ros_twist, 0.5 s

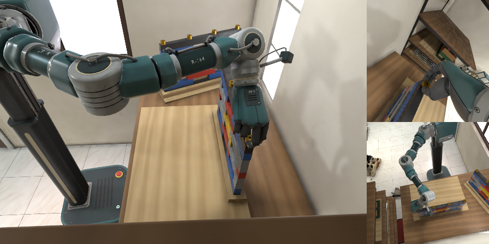R 643 -429 299, 1 1 -100, -4 -100 -1, 14, tips 15 32 124, 24 61 125, 6 62 125, -10 41 57, -22 42 51. Base. Camera 417 -797 743, 11 71 -70, 99 -17 -2

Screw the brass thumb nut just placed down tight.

twist: {linear: {x: 0.000, y: 0.000, z: -0.002}, angular: {x: -0.01, y: 0.01, z: -0.18}}
gripper: {position: 0.017}
thumb: {thumb_x: -0.002, thumb_y: -0.035, thumb_z: 0.010}
index: {index_x: 0.004, index_y: 0.020, index_z: 0.006}
middle: {middle_x: 0.001, middle_y: 0.016, middle_z: 0.006}
ring: {ring_x: 0.001, ring_y: -0.001, ring_z: 0.000}
little: {little_x: 0.000, little_y: 0.000, little_z: 0.000}
cmd_vel: {linear: {x: 0.000, y: 0.000}, angular: {z: 0.000}}
